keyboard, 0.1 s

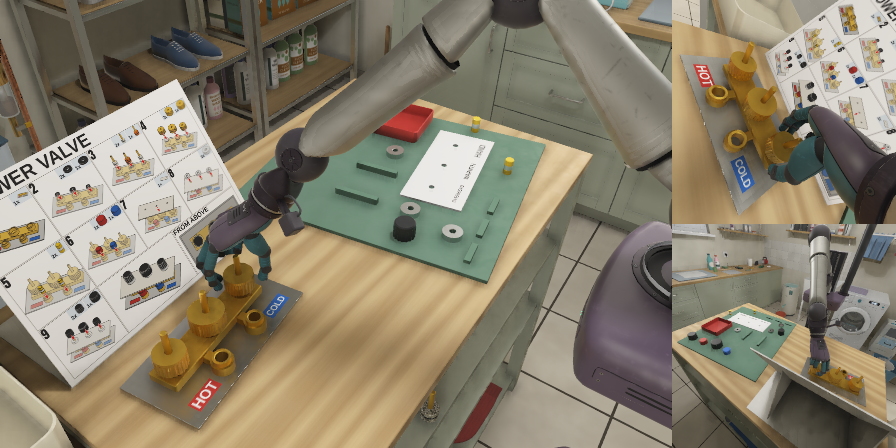R -154 663 662, 2 100 1, -99 2 -16, 55, tips 15 12 124, 24 82 125, 7 82 125, -10 41 65, -21 39 59. Base. Camera 1577, 0 64 77, 100 0 0

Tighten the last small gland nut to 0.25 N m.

> q11
